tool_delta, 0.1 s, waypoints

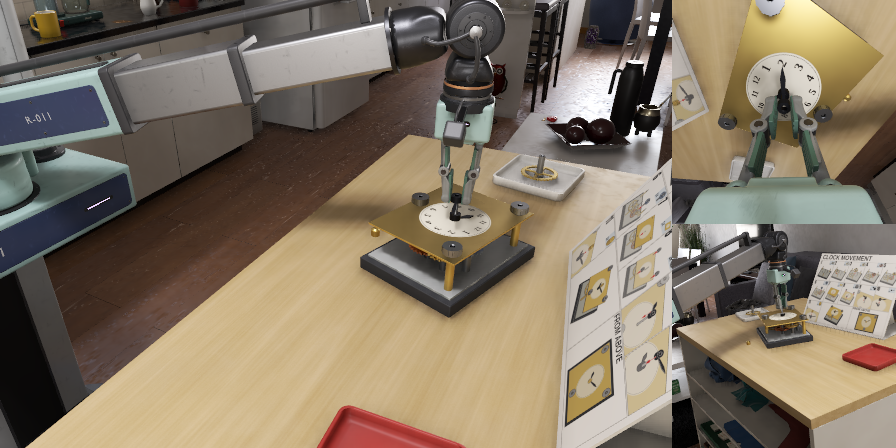R 168 361 722, 0 100 0, -96 0 29, 15. Base. Camera 489, -1 50 87, 100 1 0

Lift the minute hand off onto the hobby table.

R531530485500500500485 B500500500
